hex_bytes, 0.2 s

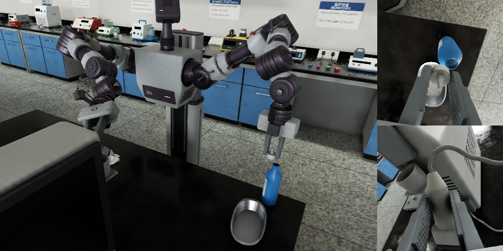R -260 385 630, -1 35 -94, -94 32 13, 29. L 274 469 721, -1 100 1, 81 1 -58, 27. Camera 653, 1 45 89, 100 -3 0

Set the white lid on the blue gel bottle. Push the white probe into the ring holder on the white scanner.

8417E87FC80F8437D4FF883188B7FB8048047F4FF6
